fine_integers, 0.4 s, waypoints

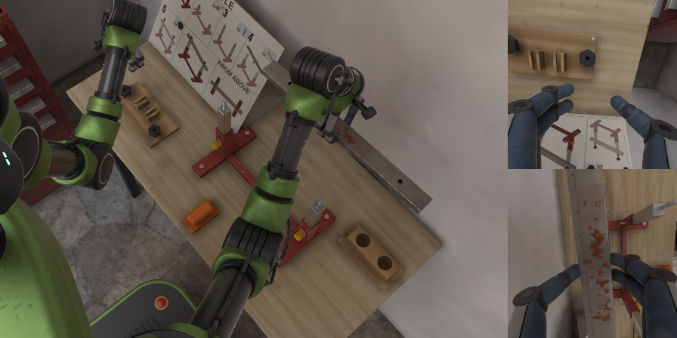R 659 1 325, 1 -20 -98, -100 -4 -1, 34, tips 0 -22 144, 12 29 146, -12 29 146. L 461 572 135, 0 0 -100, 0 100 0, 47, tips 0 32 145, 12 -32 146, -12 -32 146. Base. Camera 143 -264 1270, 30 29 -91, 76 -65 4
65888,96,32482,21572,-20809,2244,3354,0,-2206,14441,1152,2853,14646,-1151,2863,14619,46144,57197,13513,-13,31406,30,4699,0,3237,14495,1151,-3154,14601,-1152,-3190,14638,0,0,0

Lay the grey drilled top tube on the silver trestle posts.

53124,7710,31666,21328,-20868,2284,1882,0,490,13237,1151,491,13872,-1152,468,13902,46126,57193,13529,-15,31411,19,4775,0,3291,14479,1151,-3165,14597,-1151,-3197,14632,8,1,-2
